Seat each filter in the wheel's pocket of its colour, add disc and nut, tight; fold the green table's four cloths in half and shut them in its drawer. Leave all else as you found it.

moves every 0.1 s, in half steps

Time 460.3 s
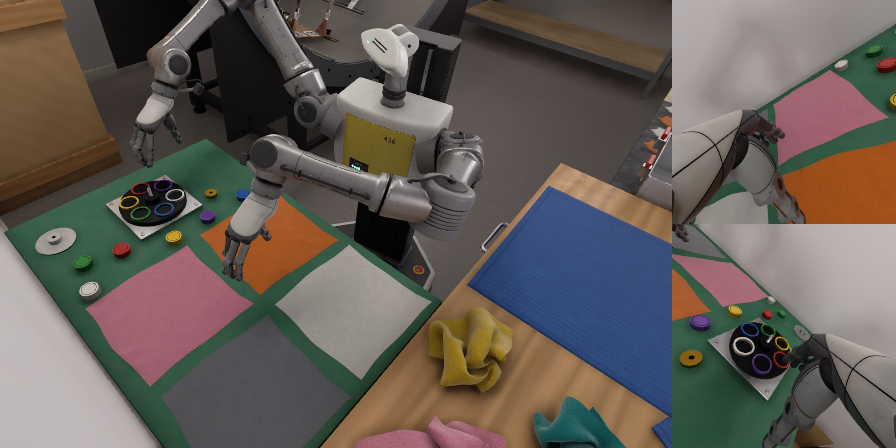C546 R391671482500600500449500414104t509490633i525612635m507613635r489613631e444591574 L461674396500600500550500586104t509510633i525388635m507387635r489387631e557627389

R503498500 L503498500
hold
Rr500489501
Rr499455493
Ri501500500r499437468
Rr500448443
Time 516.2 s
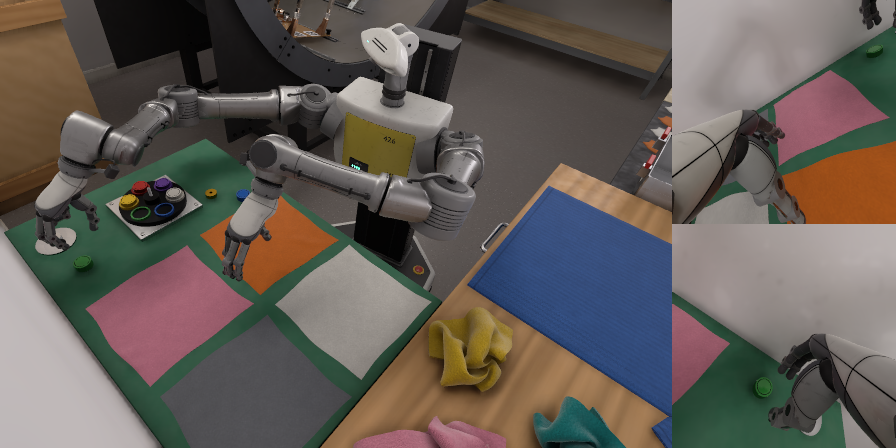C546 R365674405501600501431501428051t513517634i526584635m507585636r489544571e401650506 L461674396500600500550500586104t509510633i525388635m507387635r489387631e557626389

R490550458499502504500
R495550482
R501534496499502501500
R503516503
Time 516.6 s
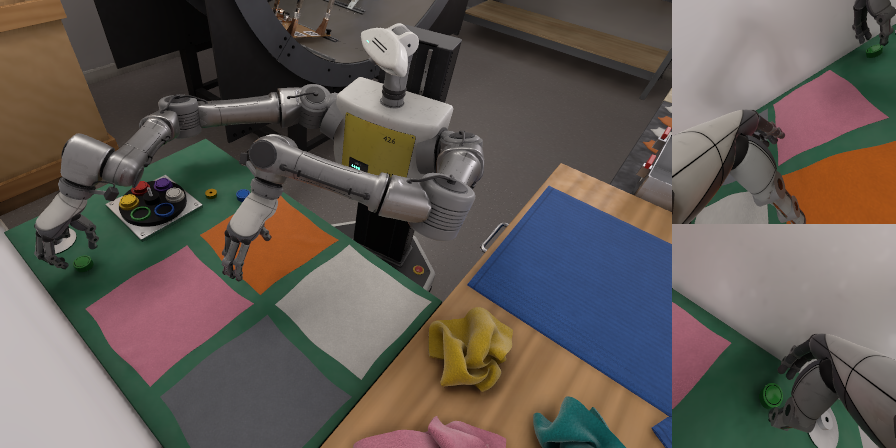C546 R364684399500600500430501428051t513517634i526584635m507585636r489544571e402654501 L461674396500600500550500586104t509510633i525388635m507387635r489387631e556626389

hold
R503498500
hold
R503498500
R503500503
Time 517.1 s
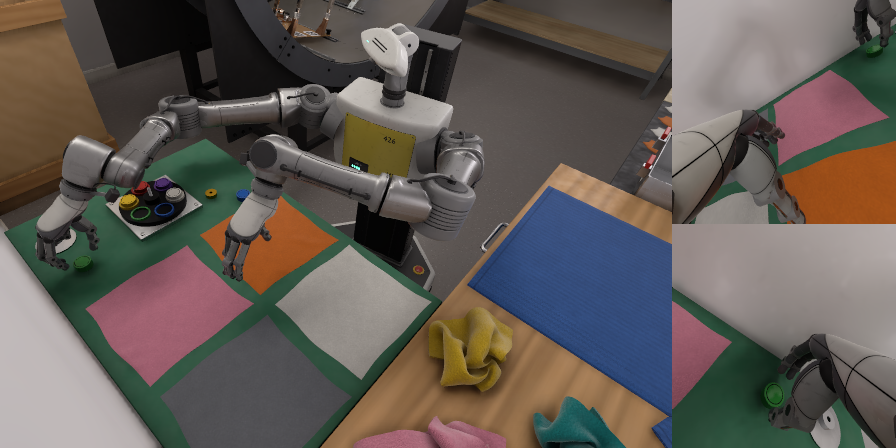C546 R364684399500600500430500429051t513517634i526584635m507585636r489544571e402655502 L461674396500600500550500586104t509510633i525388635m507387635r489387631e557627389

R503504503
R503510500
R503516500
R504520501
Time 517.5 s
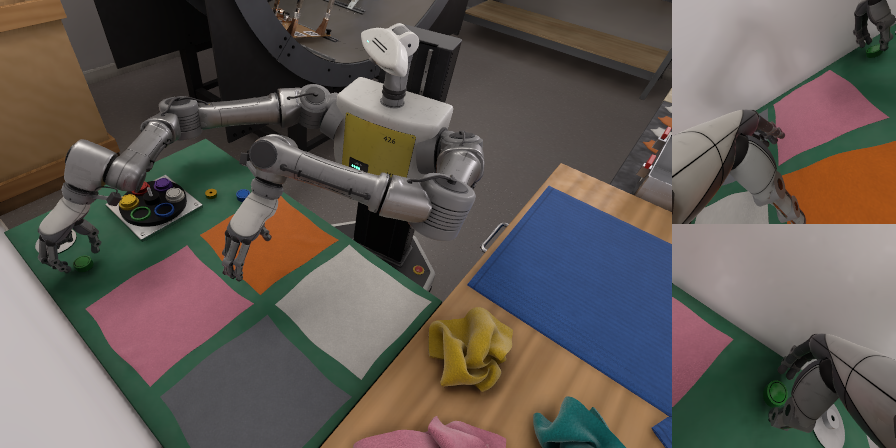C546 R364686399500600500430500429051t513517634i526584635m507585636r489544571e401656502 L461674396500600500550500586104t509510633i525388635m507387635r489387631e557627389

R503520503
R501514501
R503506500
R504502501
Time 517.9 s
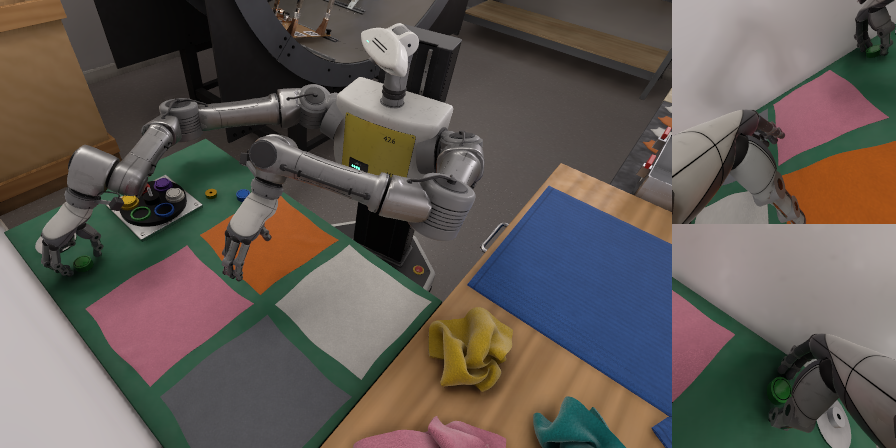C546 R364690399500600500430500429051t513517634i526584635m507585636r489544571e401658503 L461674396500600500550500586104t509510633i525388635m507387635r489387631e557627389

hold
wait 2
Rt501504500i499496500m499496500
Rt501505500i499495500m499495500
Rt501505500i500495500m500495500
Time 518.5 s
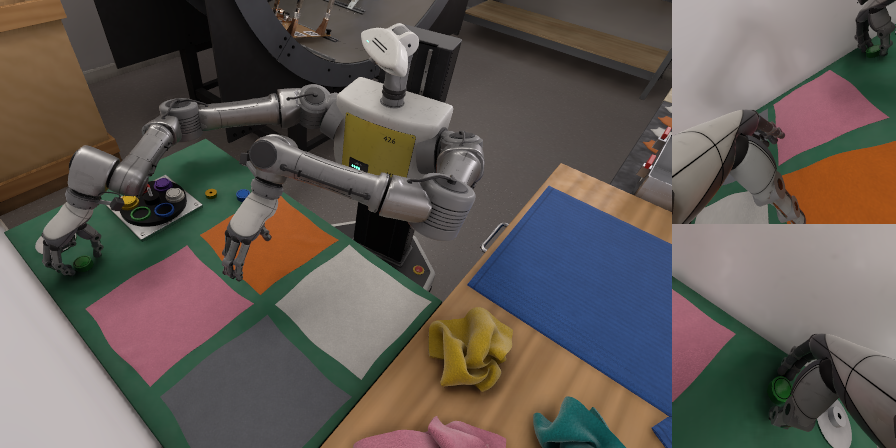C546 R364690399500600500430500429045t514520634i525581635m507582635r489544571e401658503 L461674396500600500550500586104t509510633i525388635m507387635r489387631e557627389

Rt501504500i500495500m500495500
Rt501503500i500495500m500495500
Rt500503500i500495500m500495500
Rt500503500i500495500m500495500
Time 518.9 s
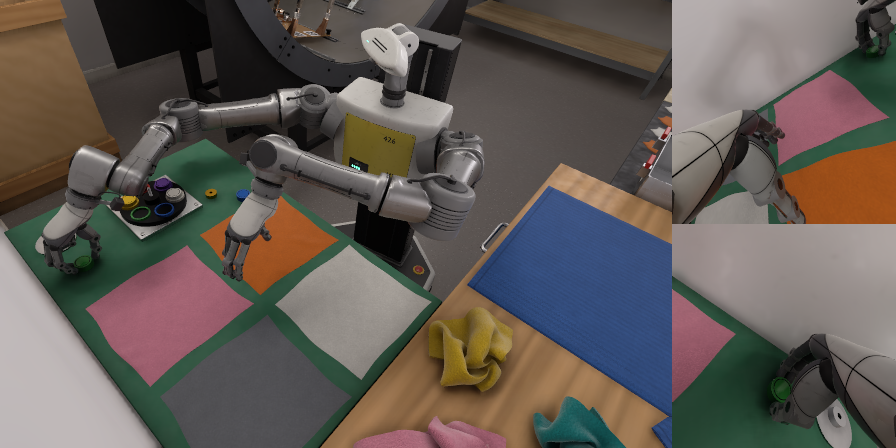C546 R364690399500600500430500429035t514524634i525575635m507576636r489544571e401658503 L461674396500600500550500586104t509510633i525388635m507387635r489387631e557627389

Rt501503500i500495500m500495500
Rt500499500i500499500m500499500
Rt500506499i500497499m500497499
Rt501514497i499495498m500495497r500500497
Rt502519496i499493498m500492497
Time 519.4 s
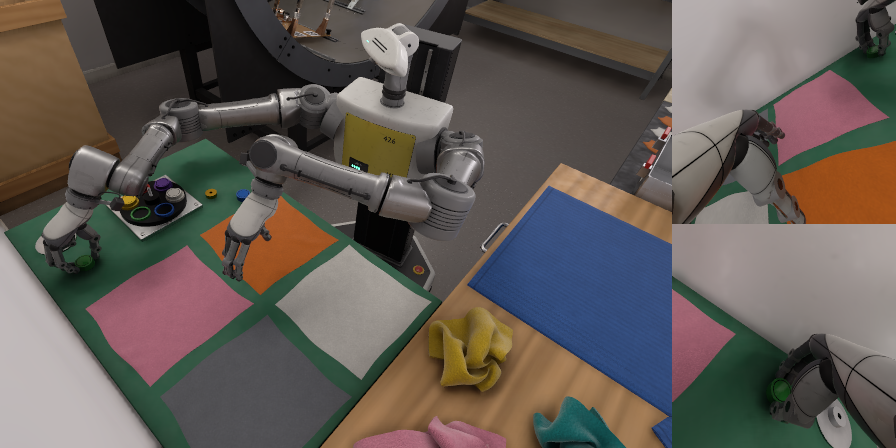C546 R364690399500600500430500429031t514525634i526572635m507573635r489544570e401658503 L461674396500600500550500586104t509510633i525388635m507387635r489387631e557627389

Rt501517496i499493498r500500497
Rt501517496i499491498m500491497r500500497
Rt501516496r500500497
Rt501516496r500500497
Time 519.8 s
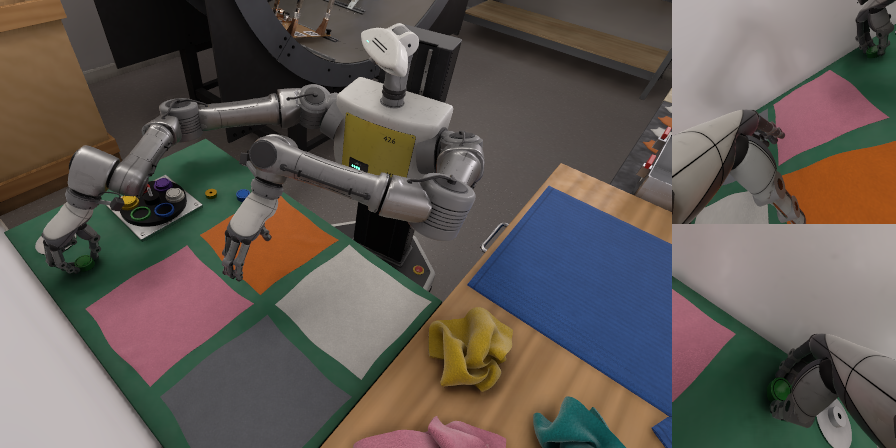C546 R364690399500600500430500429030t515526634i526572635m507573635r489544566e401658503 L461674396500600500550500586104t509510633i525388635m507387635r489387631e557627389

Rt501517496i499492498r500501497
R503490500t501517496r500501497
R503480500t501517496r500501497
R503460500t501517496r500501498
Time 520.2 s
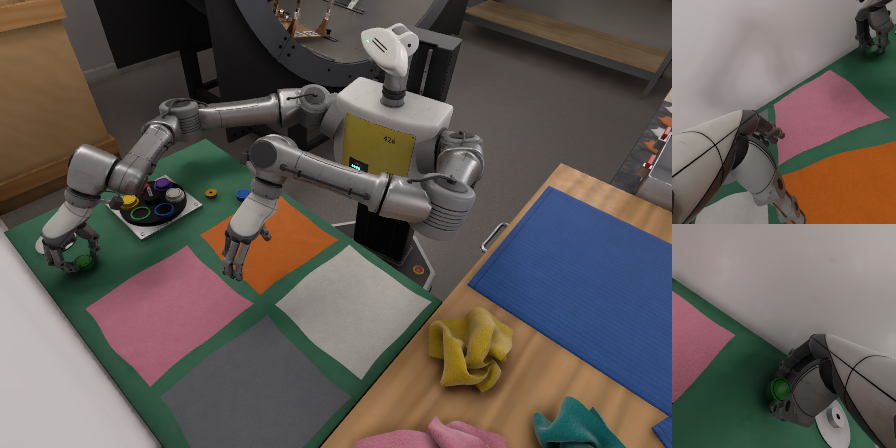C546 R364689399500600500430500429030t515526634i526572635m507573635r489545562e401658503 L461674396500600500550500586104t509510633i525388635m507387635r489387631e557627389

R503438503t501517496r500501498
R510426515t501517496m499492497r500501499
R525430538500498500500t501517496r500501499e495466528
R537450560t501517496e487474557
